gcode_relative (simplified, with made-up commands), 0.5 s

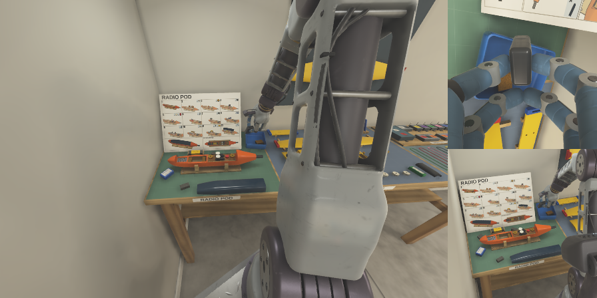R 803 -329 988, 44 -10 -89, 86 -22 46, 14, tips 18 -16 147, 18 14 146, -18 7 143, -18 -6 143. Base. Head -30 38. Camera 296 146 1368, 68 -40 -61, -51 -86 0

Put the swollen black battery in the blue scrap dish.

G91 G1 X41.6 Y-60.4 Z-36.9 A-0.8 B-1.8 C-5.6 S0.5
M100 (thumb) 0.0 1.2 -0.9
